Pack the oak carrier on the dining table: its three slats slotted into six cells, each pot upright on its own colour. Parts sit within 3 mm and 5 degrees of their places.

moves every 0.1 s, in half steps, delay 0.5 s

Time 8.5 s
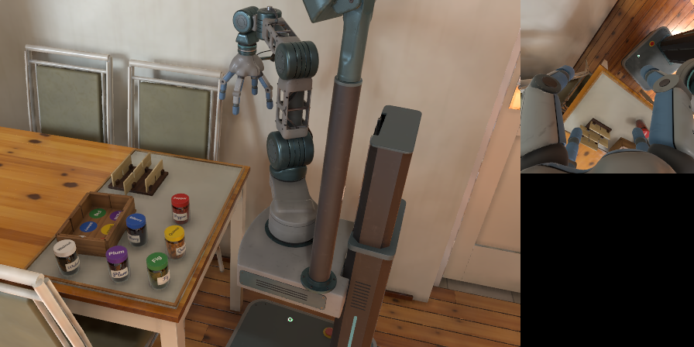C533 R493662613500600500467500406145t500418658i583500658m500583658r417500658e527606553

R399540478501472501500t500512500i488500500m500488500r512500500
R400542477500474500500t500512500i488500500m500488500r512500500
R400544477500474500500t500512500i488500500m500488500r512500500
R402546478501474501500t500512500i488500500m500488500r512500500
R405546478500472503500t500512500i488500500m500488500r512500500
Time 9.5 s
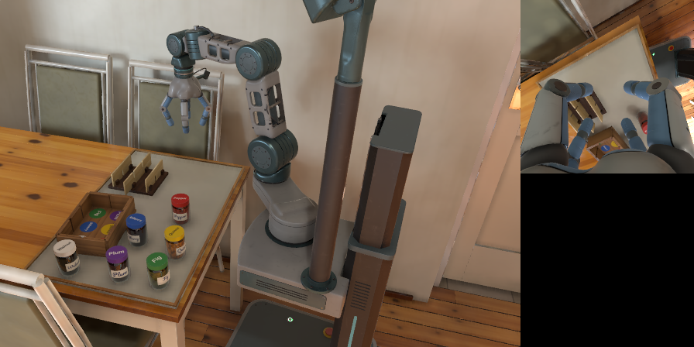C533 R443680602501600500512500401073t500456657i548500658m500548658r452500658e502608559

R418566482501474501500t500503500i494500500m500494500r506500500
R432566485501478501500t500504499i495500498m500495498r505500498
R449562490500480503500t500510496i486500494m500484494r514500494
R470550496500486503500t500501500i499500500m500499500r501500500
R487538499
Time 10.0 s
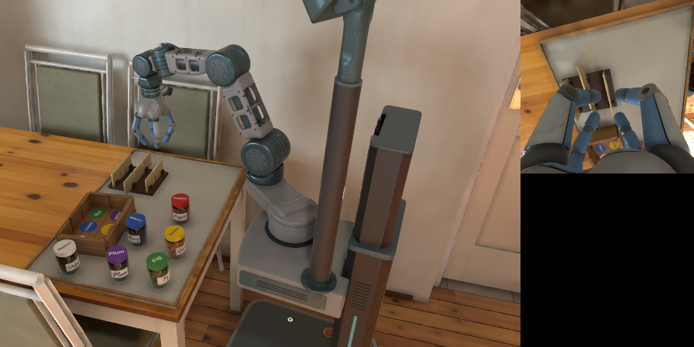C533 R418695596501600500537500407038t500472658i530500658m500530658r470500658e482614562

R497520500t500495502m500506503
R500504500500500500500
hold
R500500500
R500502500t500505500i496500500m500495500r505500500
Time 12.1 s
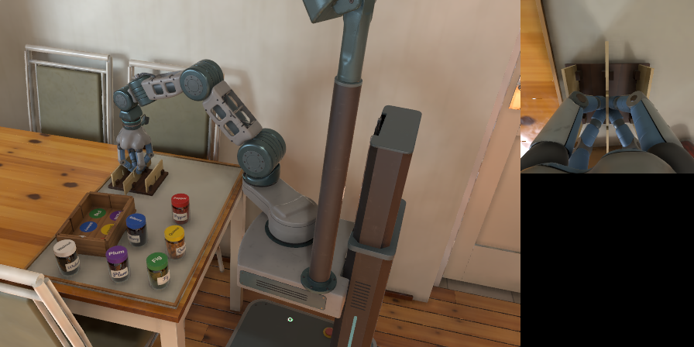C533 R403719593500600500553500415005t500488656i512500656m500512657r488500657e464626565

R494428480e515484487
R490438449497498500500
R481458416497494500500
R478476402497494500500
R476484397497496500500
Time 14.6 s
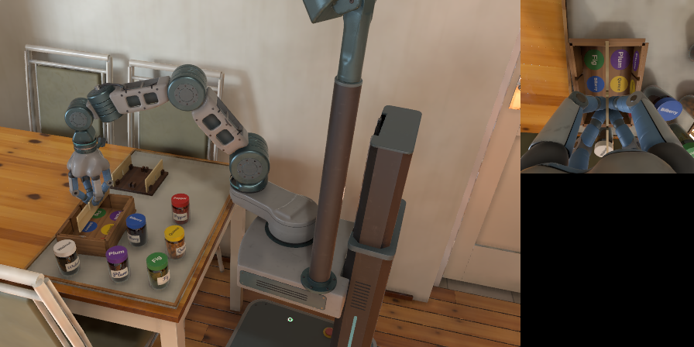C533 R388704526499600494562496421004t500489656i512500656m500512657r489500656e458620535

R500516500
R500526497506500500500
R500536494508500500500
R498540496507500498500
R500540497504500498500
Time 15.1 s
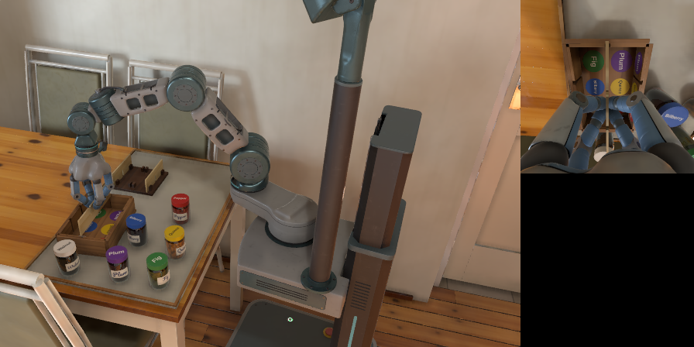C533 R388708527499600493562495421004t500489656i512500656m500512657r489500656e457620536

R500530497503500500500t500522486r535501471
R501518499
hold
hold
hold
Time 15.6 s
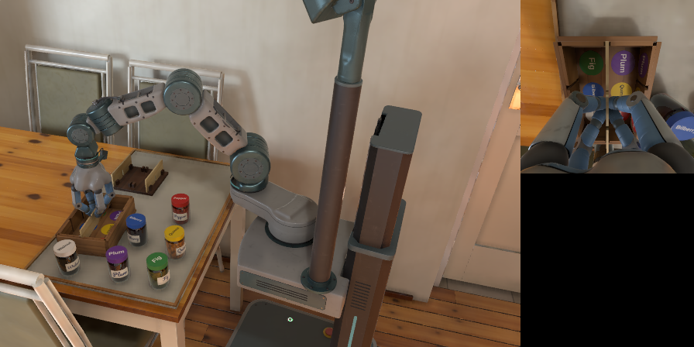C533 R388716526500600497562498421004t500489656i512500656m500512657r489500656e455623534

Rt500512493i481500488m500480487r520500487
Rt500500499i499500500m500501500r500500501
Rt500498500i502500500m500502500r498500500
Rt500496500i504500500m500504500r496500500
Rt500494500i506500499m500507499r493500499
Rt500492501i507500500m500507500r492500500
Rt500495501
Ri503500501m500502501r497500501
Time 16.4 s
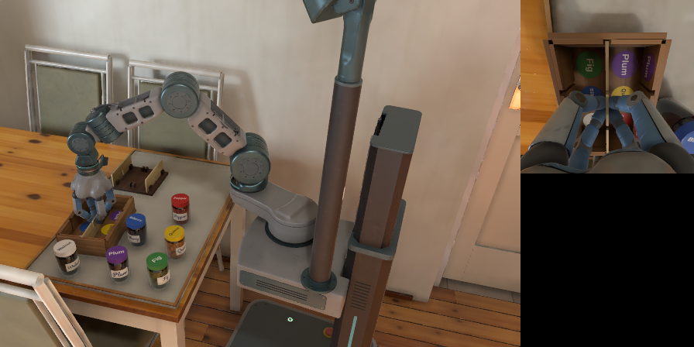C533 R388720526500600499562499421007t500487656i513500657m500513657r487500657e453624533

R500490500
R500472500
R499458516r501500500
R501452545500502500500
R503460575500504500500
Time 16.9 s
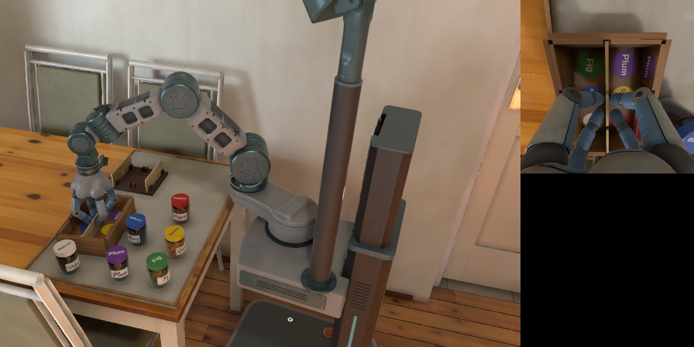C533 R388720526500600499562499421023t500479657i521500657m500521657r479500657e453624533

R504474595500504500500
R503486607501504499500
R503492610501504499500
R504496609500504500500
R504498609500504500500
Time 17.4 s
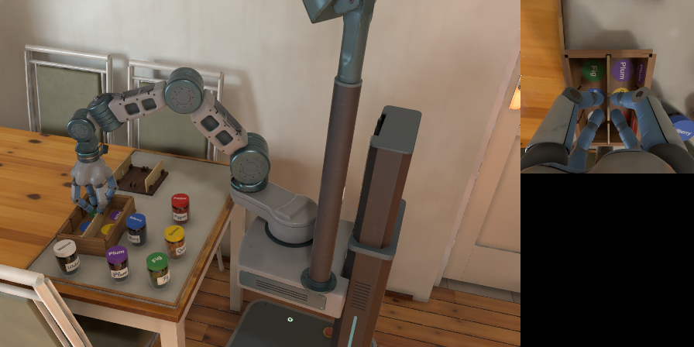C533 R388711533499600499561499421024t500479657i522500657m500521658r479500657e456622535

R504500612501504501500
R503504610503506500500
R504506609
R503508607500504500500
R502510602500504500500
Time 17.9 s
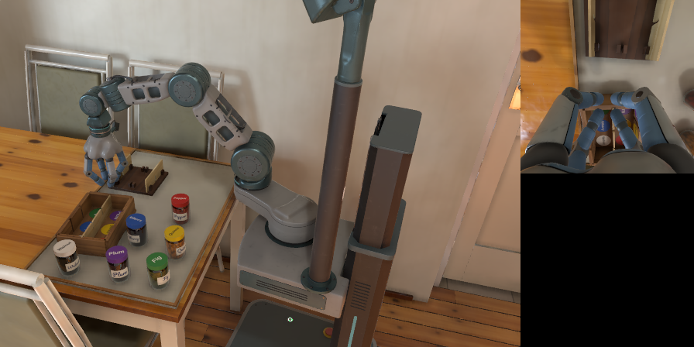C533 R389708561500600499558499419024t500479657i522500657m500521658r479500657e458623548

R502512588501504501500
R502514565
R502516544
R501514523
R499506507
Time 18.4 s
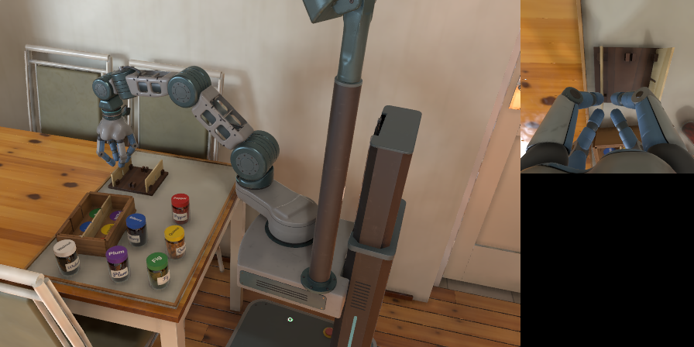C533 R390709591500600499554499416024t500479657i522500657m500521658r479500657e455630561

hold
hold
hold
hold
hold
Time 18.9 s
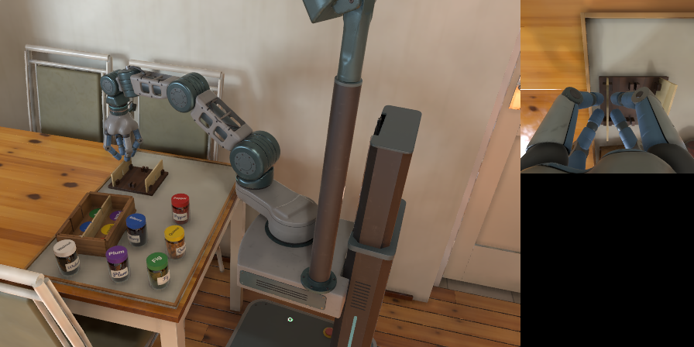C533 R391713604500600499553500416024t500479657i522500657m500521658r479500657e453638569

hold
R501512499t500504500i496500500m500495500r505500500
R501524499
R500530500t500504500i496500500m500495500r505500500
R500526500t500504500i495500500m500494500r505500500
R500516500t500504500m500495500r505500500
R500508500t500504500i495500500m500494500r505500500
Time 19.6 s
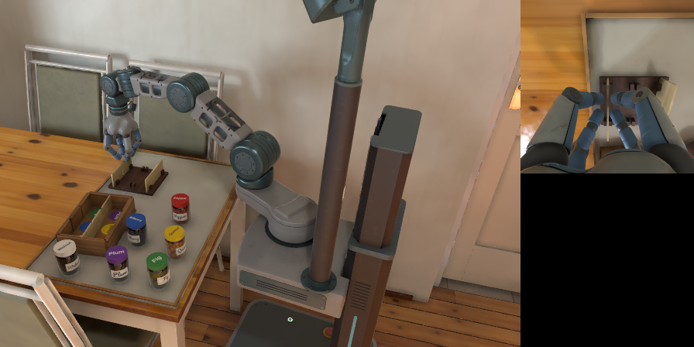C533 R391713604500600500553500416023t500479657i521500657m500521658r479500657e453638569

Rt500499500i498500500m500500499r500500499
Rt500509495i486500492m500484491r515500491
Rt500518488i472500481m500470479r530500479
Rt500525483i464500471m500461469r538500470
R500496500t500523485i466500473m500463470r537500471
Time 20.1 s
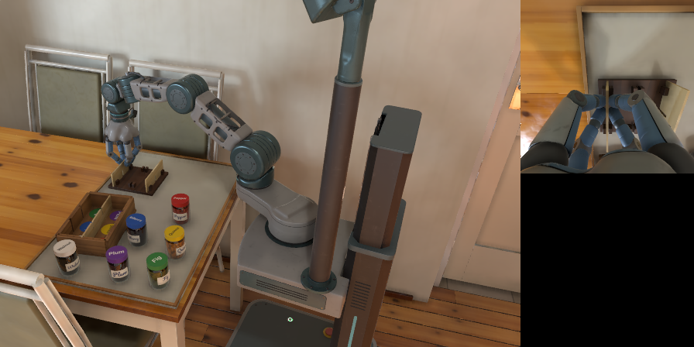C533 R391719604500600500554500416010t500485657i515500657m500514658r486500658e453639570

R500480500m500463471
R500460497500502500500r536500472
R501438490500504500500
R502428483500508500500
R503444467499520499500e512474484
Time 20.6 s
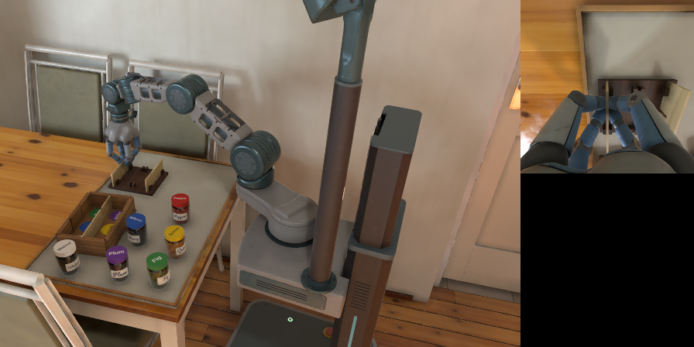C533 R391719604500600500554500416004t500488655i512500656m500511657r489500656e453640570

R504468449499532499500e515472478
R506484442497536500500e518466473
R506486439497538500500e516466471
R506490439497538500500
R507492440497538500500
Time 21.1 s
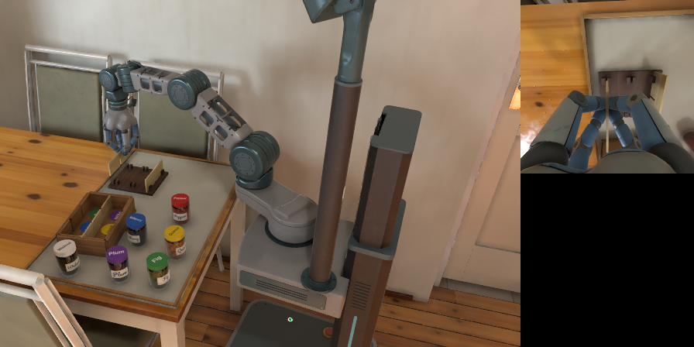C533 R391706601499600500549500413004t500488655i511500656m500511657r489500656e454635568

R506492439499538501500
R506494439499538501500
R507496438499536501500
R506496439499536501500
R506496439497538500500
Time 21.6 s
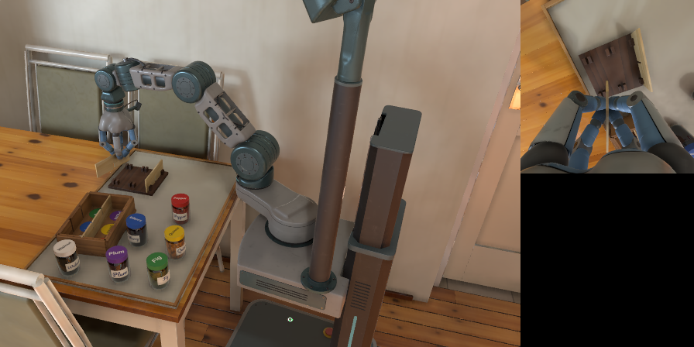C533 R392702585499600498517499401004t500488655i511500656m500511657r489500656e459626560

R507498438497538500500
R506500439499538501500
R506500439499538501500
R506500439499536501500
R507502438499536501500
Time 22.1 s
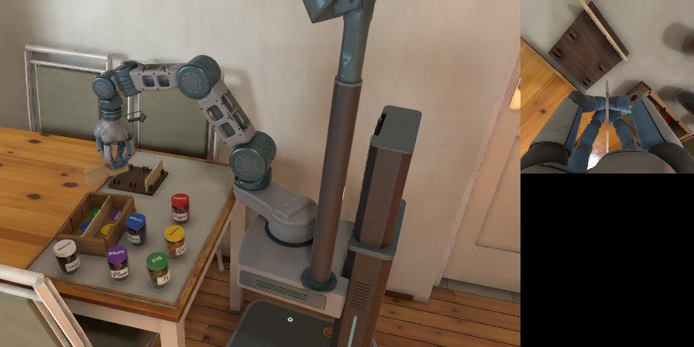C533 R394700569497600498481498402004t500488655i511500656m500511657r489500656e463619552

R507502438499538501500
R506504439499538501500
R507508440500538503500
R506510442500534503500
R505512455500522500500t500521487m499463471
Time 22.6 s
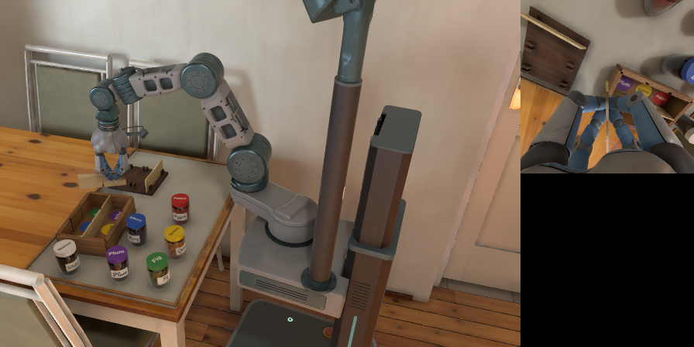C533 R395700552495600499449496414004t500488655i511500656m500511657r489500656e467614543

R504514470500512500500
R501510484
hold
Rm499463470
hold
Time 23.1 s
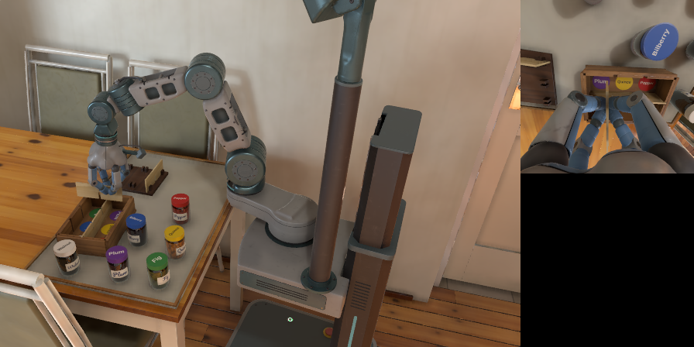C533 R397702536492600501423495436004t500488655i511500656m500511657r489500656e469611535

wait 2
R501508501
R503516500499500501500
R501518499
R500514500i466501474m499463470r536501471
R503510500i466501474m499463470r536501471
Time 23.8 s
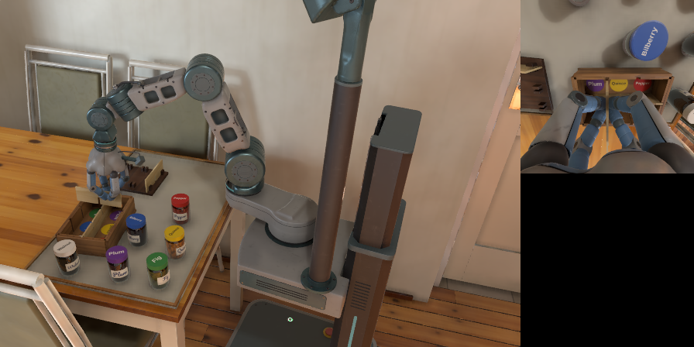C533 R397704533492600501421495438004t500488655i511500656m500511657r489500656e469611533

R506510500i466501474m499463470r536501471
R503510500i466501474m499463470r536501471
R500516500i466501474m499463470r536501471
R496524502500500494500i466501474m499463470r536501471
R493532502500500489500i466501474m498463470r536501471
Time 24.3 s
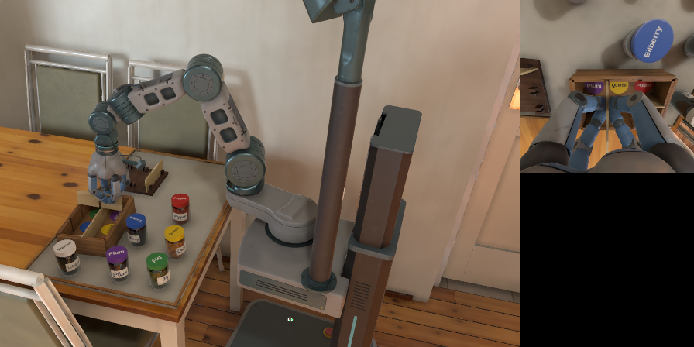C533 R397707533492600500421494438004t500488655i511500656m500511657r489500656e468612533

R494538500498500490500i466501474m498463470r536501471
R497538500498500493500i466501474m498463470r536501471
R499528501i466501474m498463470r536501471
R499518499i466501474m498463470r536501471
R501508499i466501474m498463470r536501472
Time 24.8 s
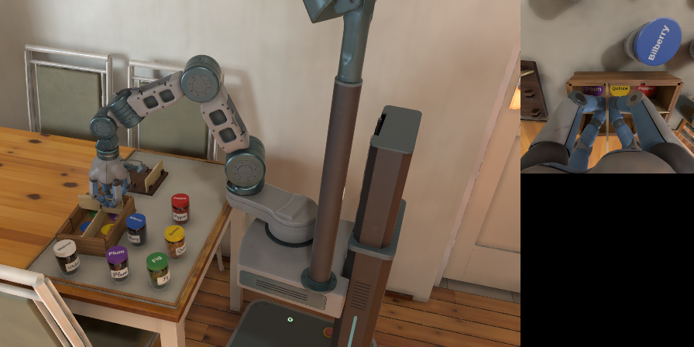C533 R398712533493600500421495439004t500488655i511500656m500511657r489500656e466613533

R500502500i466501474m498463470r536501472
R500500500i466501474m498463470r536501471
Rt499521487i466501474m498463470r536501471
Rt500516491i473501482m498470479r529501480
Rt500506497i490500495m499489494r510500494
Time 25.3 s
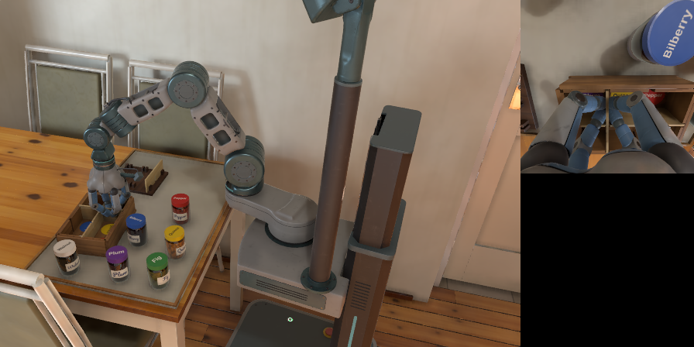C533 R397720533499600499421499439004t500488655i511500656m500511657r489500656e459617533

Rt500499500i501500500m500501500r499500500
Rt500497500i503500500m500503500r497500500
Rt500495500i505500500m500505500r496500500
Rt500493501i506500500m500508500r493500500
Rt500492501i507500500m500508499r492500500
Rt500497501i504500501m500505500r495500501
R500498500t500498501m500504501r496500501
R500484500t500498501m500502501r499500501
R500466503500498500500t500504498i491500496m500492497r508500497
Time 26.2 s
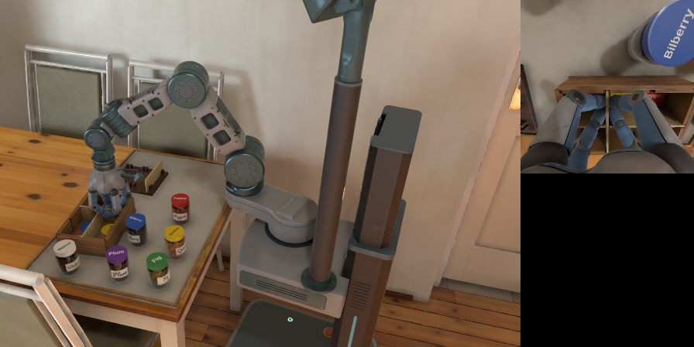C533 R397720533499600499421499439012t500484656i515500656m500515657r485500657e459617533

R505456515500492500500t500509496i484500493m500484493r516500493
R511458532501482499500t500509496i486500493
R515470545501472499500t500496502i508500503m500507503r492500503
R518482550499468499500t500493504
R520490552499464499500
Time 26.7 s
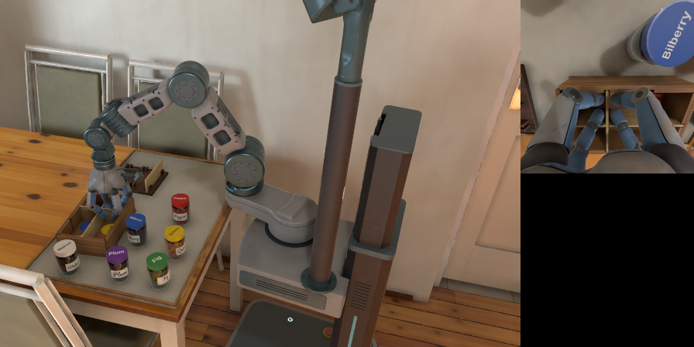C533 R397719533499600500421499439024t500479657i521500657m500522657r479500657e460616533

R520494555500464500500i504500502m500504502r496500502
R520496552500464500500
R518496553500464500500
R518496553500464500500
R518498553501464499500
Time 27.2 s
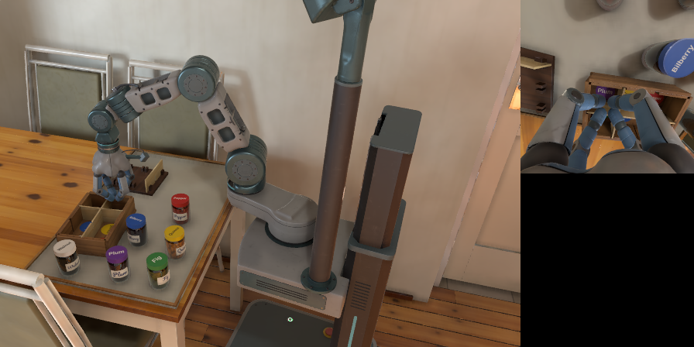C533 R400710542499600499434499425017t500481656i517500655m500517656r483500656e466614537

R518500553501464499500
R518500553500464500500
R521500553501464501500
R521500553501464501500
R518500553500464500500
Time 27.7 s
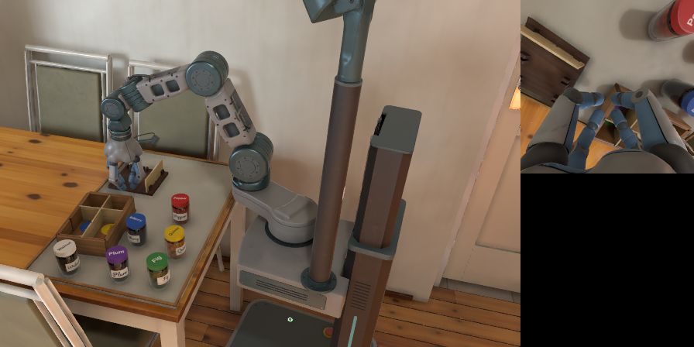C533 R405708556500600499463499407023t500479658i521500657m500521658r479500658e470613545

R518502553500464500500
R520504555501464499500
R518504553501464499500
R518506553500464500500
R521506553501464501500
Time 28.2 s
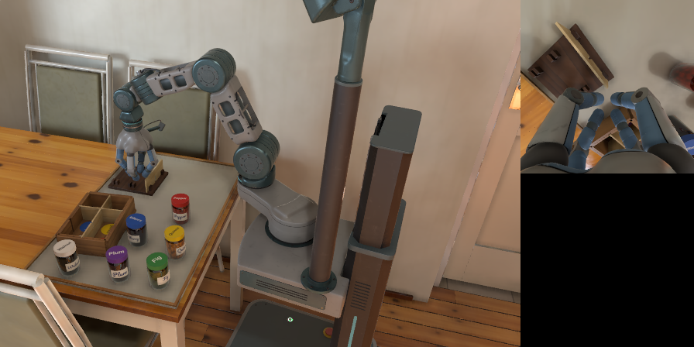C533 R411708571500600500497500400023t500479658i521500657m500521658r479500658e474614552

R520508552501464501500
R517512549500466500500
R512516539500476500500
R511516527
R506508511
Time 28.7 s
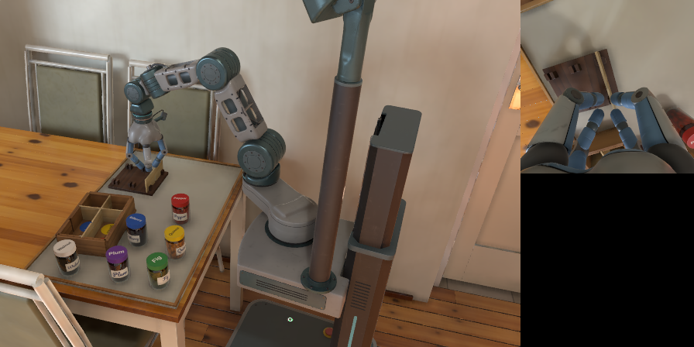C533 R416709585501600499531499405023t500479658i521500657m500521658r479500658e476615559

R502502504500500500500
hold
hold
R500512497t500505500i495500500m500495500r506500500
R500524497
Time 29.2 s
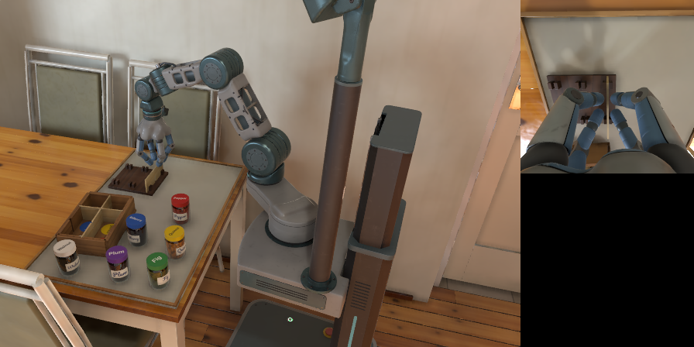C533 R420713597500600500553500415023t500479658i521500657m500521658r479500658e477618565

R499530499t500506500i495500500m500495500r506500500
R500526500t500506500i495500500m500495500r506500500
R500516500t500506500i495500500m500495500r506500500
R500506500t500500499i499500500m500499500r503500500
Rt500510494i485500491m500485491r515500491
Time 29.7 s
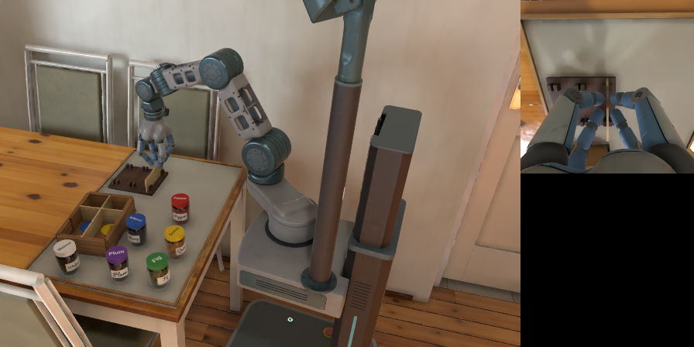C533 R420714597500600500553500415021t500480658i520500657m500520658r480500658e477618566

Rt500519487i471500480m500471480r529500479
R500502500t500526482i462500470m500462470r537500469
Ri464500472m500464472r536500471
R500496500t500524484
R500480500i465500473
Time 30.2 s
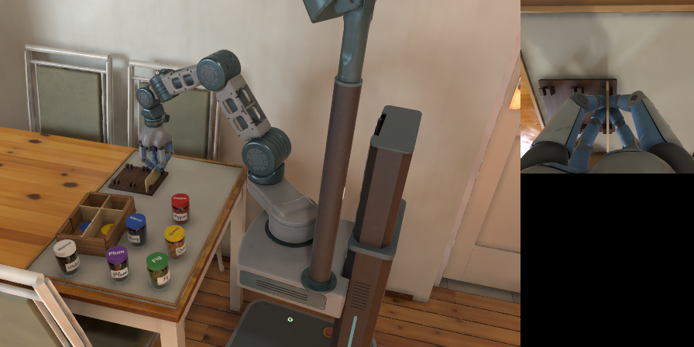C533 R420719597500600500553500415009t500487658i515500658m500515658r487500659e475620567

R499458499
R497438492500502500500
R494430480500508500500
R489446459500520500500
R482468441499532499500
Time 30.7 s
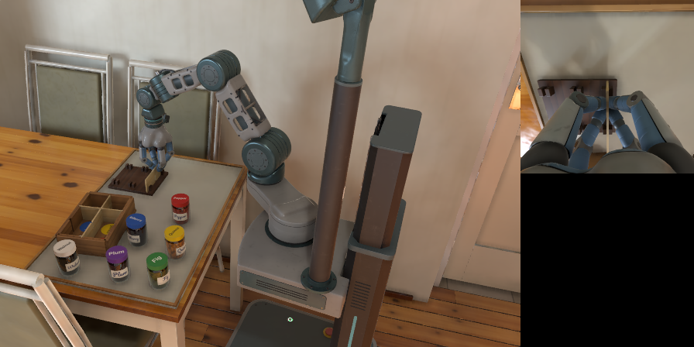C533 R420719597500600500553500415004t500489656i512500656m500512656r489500657e475620567

R479482433497538500500
R479488430497538500500
R480490431497538500500
R479492430499538501500
R479494430499538501500
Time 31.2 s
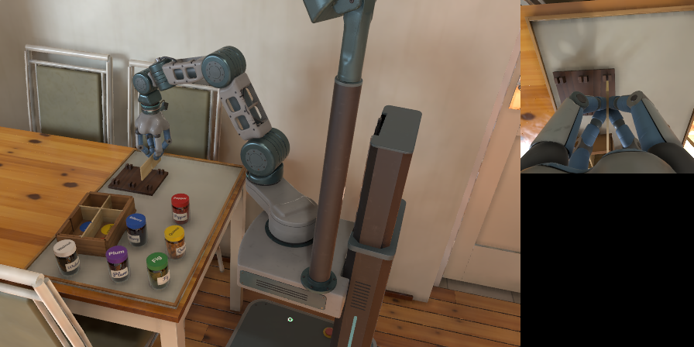C533 R418705593499600500546500411004t500489656i512500656m500512656r489500657e479615562

R479494430496536502500
R479496430496536502500
R480496431499538501500e494498475
R479498430499538501500
R479498430499538501500
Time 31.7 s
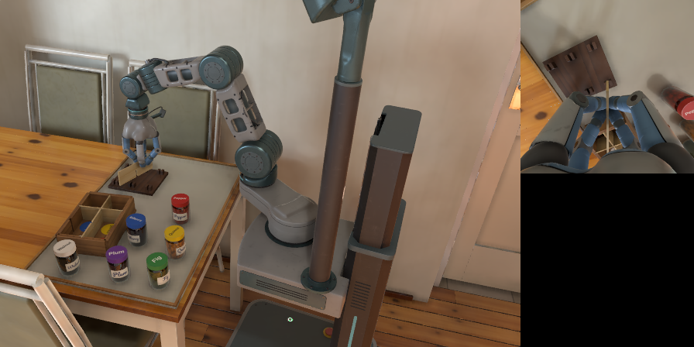C533 R413701574499600499512499401004t500489656i512500656m500512656r489500657e478612553

R479500430499538501500
R480500428499538501500t500523485
R480502431497538503500
R480502431497538503500
R480502431499538501500
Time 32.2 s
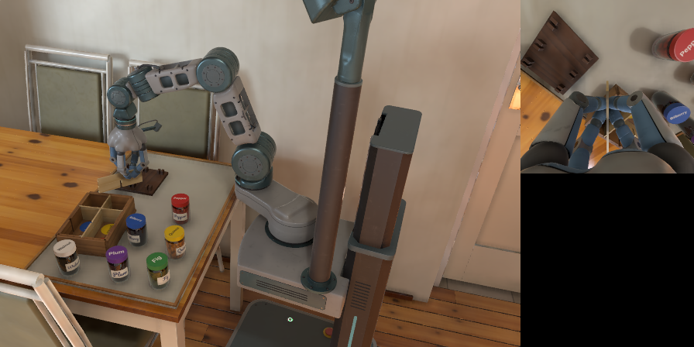C533 R408700557497600498481498402004t500489656i512500656m500512656r489500657e476611545

R479504430500538503500
R479508430500536503500
R481510435500534503500
R485514452499522501500
R491514469500510500500
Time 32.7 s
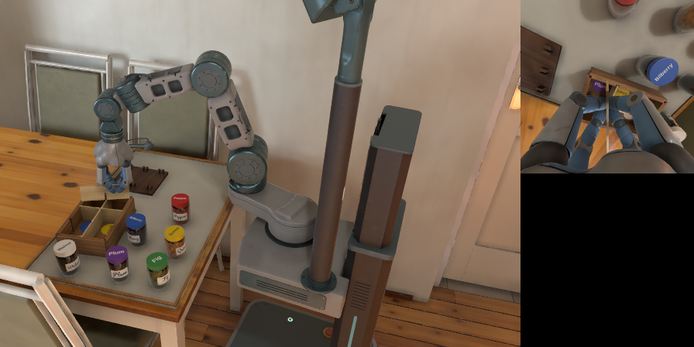C533 R401701536494600498445495417004t500489656i512500656m500512656r489500657e473610536

R495508487
hold
hold
hold
hold
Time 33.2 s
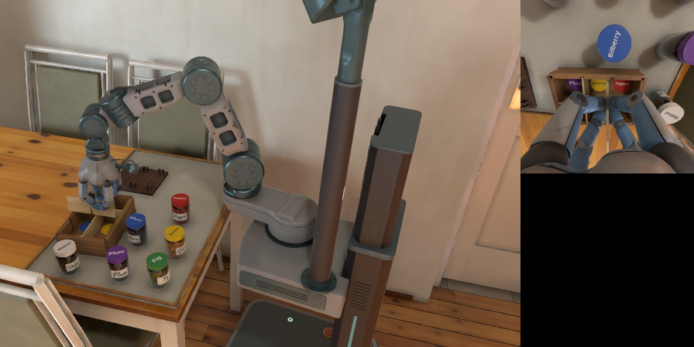C533 R396703518492600501423494437004t500489656i512500656m500512656r489500657e468611526

R501510501r536500470
R501518501501502501500
R500518500
R499512499
R503510500
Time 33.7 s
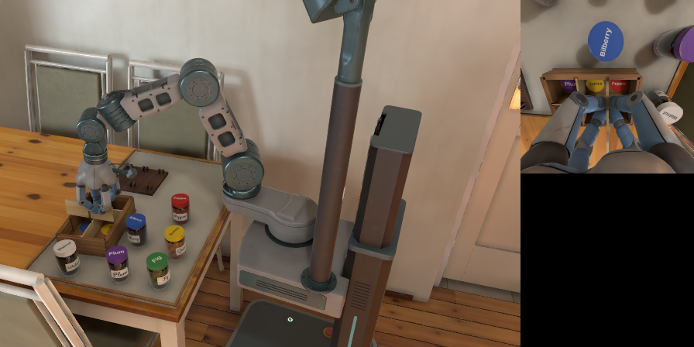C533 R395704517492600501422495438004t500489656i512500656m500512656r489500657e467612525

R506510500
R503510500
R500514500
R497524500498500493500
R493534502497500489500
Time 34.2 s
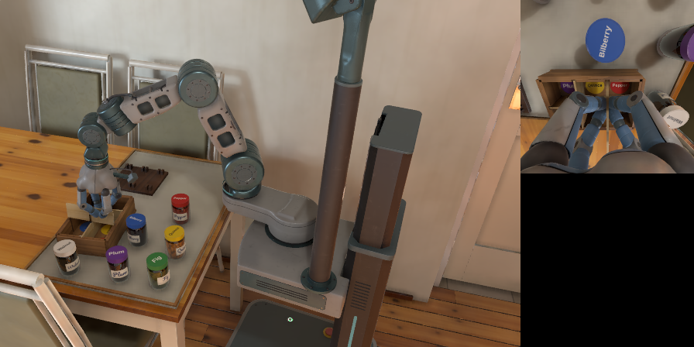C533 R395707517492600502421494439004t500489656i512500656m500512656r489500657e465612525

R493540502498500490500
R496538502500500494500
R500528500500500497500
R500516500t500522486
R500506500
